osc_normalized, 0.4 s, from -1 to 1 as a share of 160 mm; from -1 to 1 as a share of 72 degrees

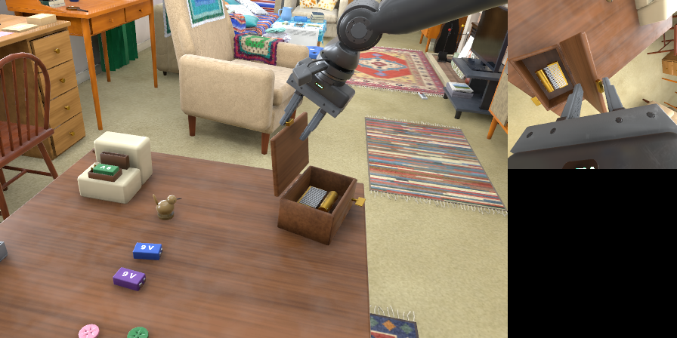R 191 -686 188, 21 -36 -91, 43 -80 41, 39. Camera 677 -123 511, -50 -71 -50, -84 55 5

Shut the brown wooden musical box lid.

[-0.196, 0.334, -0.076, -0.159, -0.082, 0.000, 0.30]
